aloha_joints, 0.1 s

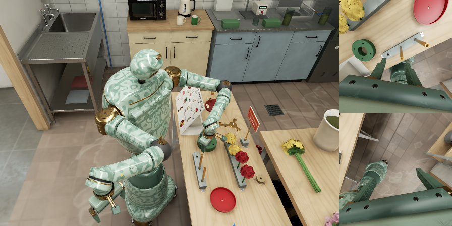R joints 95 -9 67 108 23 145 22, 332 -485 1241, 0 0 -100, 0 -100 0, 110. L joints 85 37 -94 114 115 -106 113, 386 142 1036, -3 5 -100, 3 -100 -5, 50. Torso joints 439. Base. Camera 736 -646 2118, -45 56 -70, 77 64 2
[1.476, 0.641, -1.645, 1.987, 2.001, -1.852, 1.972, 0.45, 1.653, -0.164, 1.172, 1.878, 0.402, 2.531, 0.384, 1.00, 0.439, 0.000, 0.000, 0.000]

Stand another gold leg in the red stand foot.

[1.373, 0.617, -1.655, 1.978, 1.816, -1.764, 1.999, 0.45, 1.654, -0.165, 1.172, 1.878, 0.402, 2.531, 0.384, 1.00, 0.439, 0.000, 0.000, 0.000]
